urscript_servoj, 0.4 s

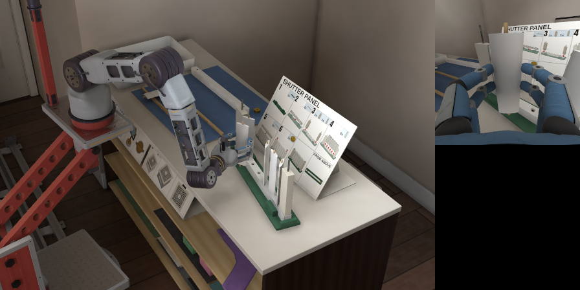R joints 81 63 98 80 90 -70, 564 -469 171, 95 32 -5, 32 -95 -2, 45, tips 18 -30 146, 18 31 146, -18 31 146, -18 -30 146. Torso joints 494. Base. Camera -586 -1760 1404, 51 63 -58, 78 -63 0
servoj([1.4081, 1.1073, 1.7068, 1.4002, 1.5730, -1.2276])
rq_move(165)
set_thumb([0.018, -0.030, 0.146])
set_index([0.018, 0.031, 0.146])
set_middle([-0.018, 0.031, 0.146])
set_ring([-0.018, -0.030, 0.146])
set_torso([0.494])
set_base([0.000, 0.000, 0.0000])

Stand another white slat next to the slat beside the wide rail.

servoj([1.3580, 1.1589, 1.6139, 1.4593, 1.6141, -1.2047])
rq_move(194)
set_thumb([0.018, -0.024, 0.145])
set_index([0.018, 0.021, 0.144])
set_middle([-0.018, 0.021, 0.145])
set_ring([-0.018, -0.020, 0.144])
set_base([0.000, 0.000, -0.0001])
